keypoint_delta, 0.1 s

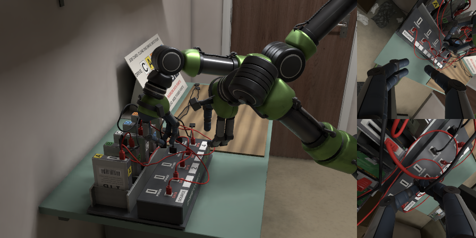R -55 526 969, 16 98 9, 82 -19 54, 3, tips 0 -2 142, 12 12 144, -12 24 147. L 74 433 836, -19 93 33, -31 -37 87, 31, tips 0 25 146, 12 -23 146, -12 -24 147. Base. Camera 690, -1 43 90, 100 2 0

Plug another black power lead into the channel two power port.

R502539517509499501501501496t500523485i500470483m500500500 L500501499498498505501501497t500500500i500500500m500500500 B500500500
